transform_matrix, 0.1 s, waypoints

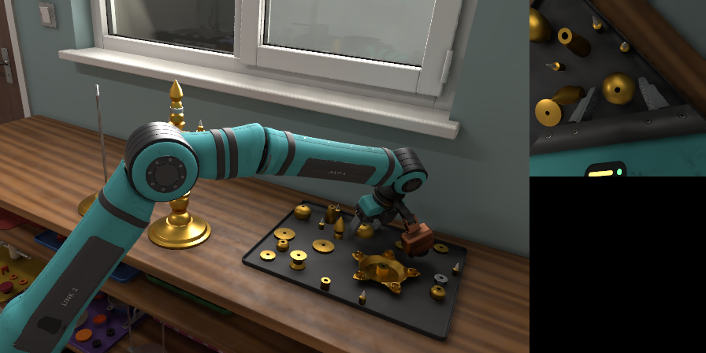R 555 -738 22, 33 24 -91, 58 -82 0, 72. Base. Camera -474 -572 622, 90 9 -42, 13 -99 6
matrix: 0.748 0.576 0.329 0.555 0.525 -0.817 0.237 -0.738 0.406 -0.005 -0.914 0.022; gripper: 0.072
base: 0.000 0.000 0.000

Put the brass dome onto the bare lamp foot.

matrix: 0.749 0.576 0.328 0.555 0.526 -0.817 0.235 -0.738 0.403 -0.004 -0.915 0.022; gripper: 0.017
